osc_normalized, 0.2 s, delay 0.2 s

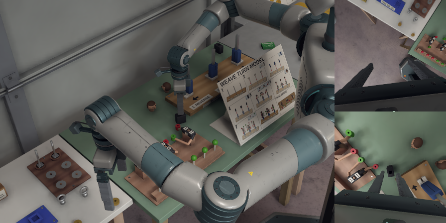R 563 -269 80, 0 0 -100, 16 -99 0, 43. L 628 428 380, 0 0 -100, 0 -100 0, 128. Base. Camera 304 1227 1357, 16 -74 -65, -98 -17 -5

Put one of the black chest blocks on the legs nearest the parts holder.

[-0.002, 0.003, -0.026, 0.001, -0.001, 0.037, 0.32, 0.000, 0.000, 0.000, 0.000, 0.000, 0.000, -1.00, 0.000, 0.000, 0.000]
